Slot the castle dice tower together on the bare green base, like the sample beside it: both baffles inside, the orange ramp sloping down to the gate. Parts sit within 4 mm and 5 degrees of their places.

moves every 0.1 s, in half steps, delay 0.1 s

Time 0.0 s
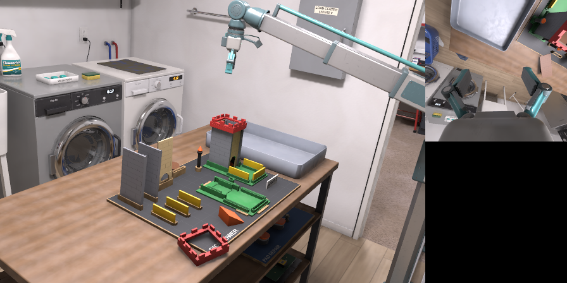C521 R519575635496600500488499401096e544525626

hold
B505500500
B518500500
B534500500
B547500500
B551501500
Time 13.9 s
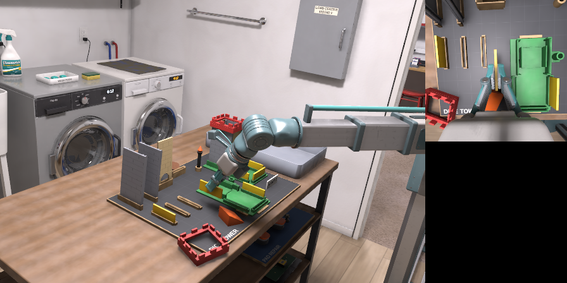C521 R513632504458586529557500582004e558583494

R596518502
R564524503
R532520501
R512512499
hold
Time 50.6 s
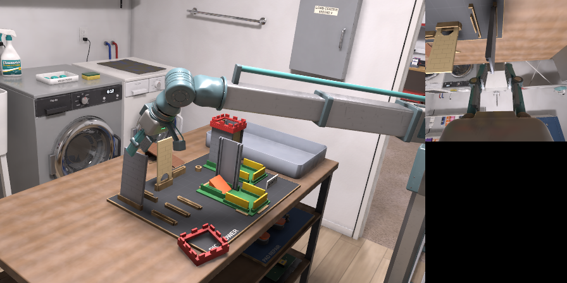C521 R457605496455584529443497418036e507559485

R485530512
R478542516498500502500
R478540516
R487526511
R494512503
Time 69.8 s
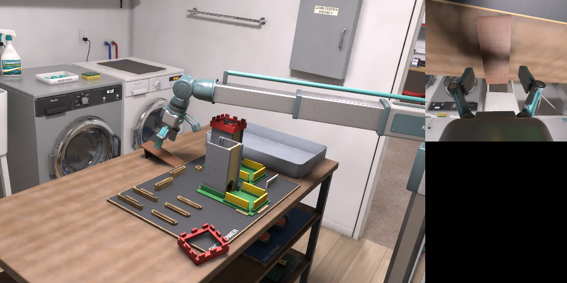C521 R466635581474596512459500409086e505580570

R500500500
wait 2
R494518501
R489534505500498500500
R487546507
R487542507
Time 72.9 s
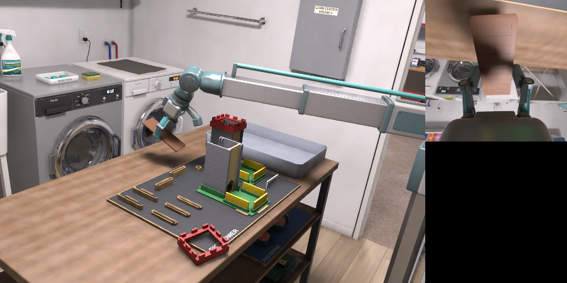C521 R465620573459588524456503410063e511571560

R523436380541510569500
R523436378541510571500
R523436378541508571500
R524436376541508571500
R525442378539506571500
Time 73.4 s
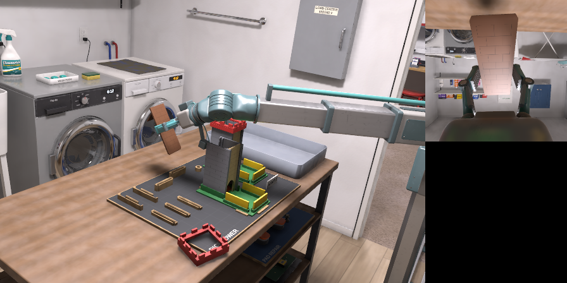C521 R470606547427546550446505416063e535578524

R522478386535504564500
R519520401530502558500
R511570435520500538500
R505598468
R501596492503500506500
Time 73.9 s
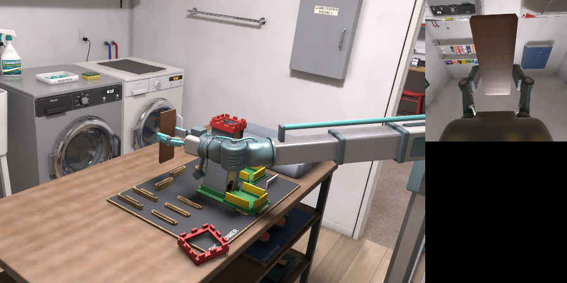C521 R475607526418502557443500418063e546600499

R500576500
R500544500
hold
hold
hold
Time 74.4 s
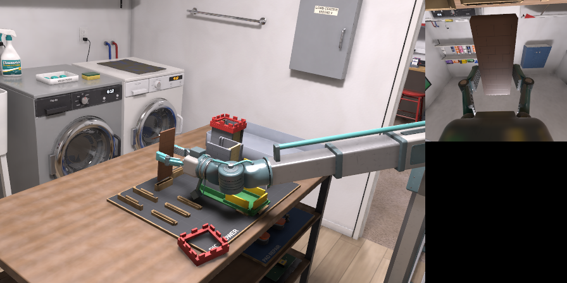C521 R475620526418501557443500418063e545614498

hold
R500512500
R500522500
R500530500
R500532500
R502532500
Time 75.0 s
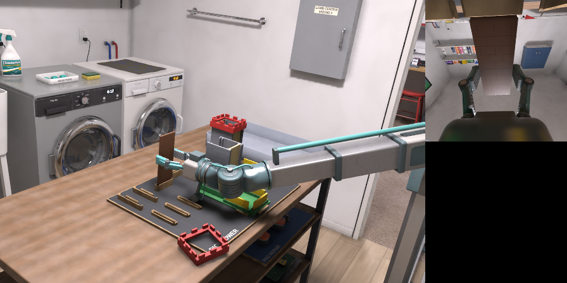C521 R475623526418501557443500418063e545617498

R500530500
R500520500
R500510500
hold
hold
R500502500500500500517
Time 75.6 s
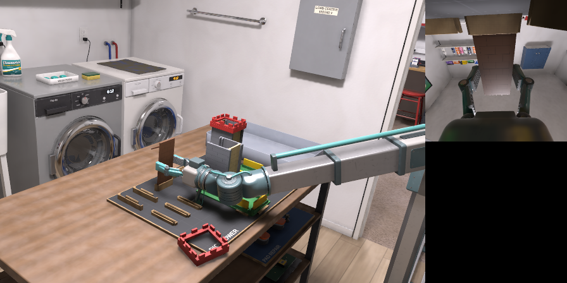C521 R475628526418500557443500418063e545622498

hold
hold
hold
hold
hold
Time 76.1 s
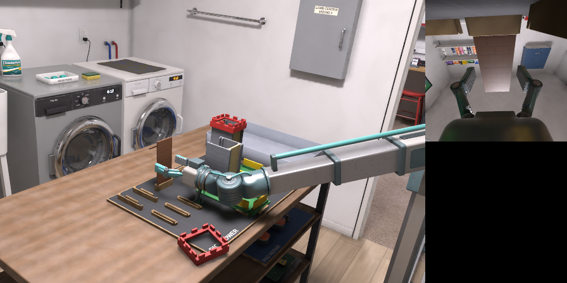C521 R475628526418500557443500418080e545622498

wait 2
R513484491498500500500
R524464484494502497495
R528430479477504493500
R524408481457508489490
R511410487437514485500
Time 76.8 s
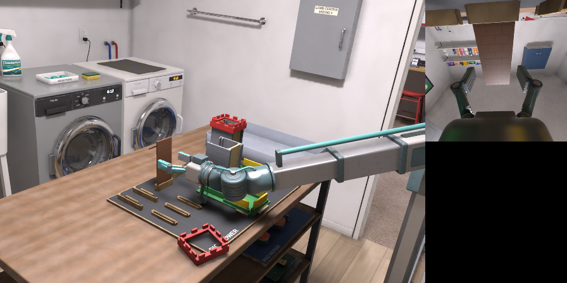C521 R478623524418504558442497418080e548615496

R503426494428520482490
R492448497424526482500
R488462501424532480494
R484472500426538478500
R484476502428542476494
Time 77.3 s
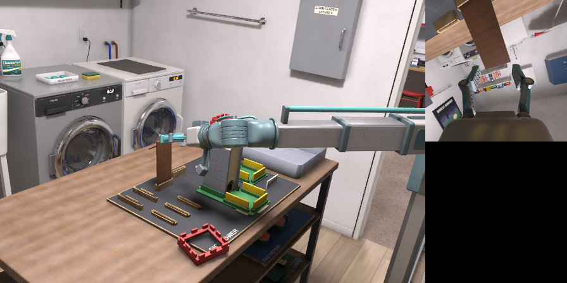C521 R478607523431543558429467438060e542583495

R482480502432548475500
R483480504436552475493
R481482506443558472500
R483480504447562470494
R483480506453566467500
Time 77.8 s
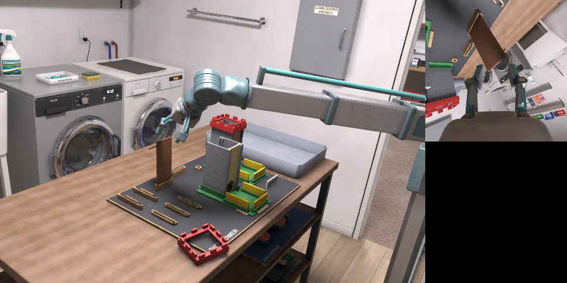C521 R475603523461580546408463487047e521560501

R483482506460566465494
R485486506466566464500
R487488509472564463497
R491498507479554468500
R493504507489540475500
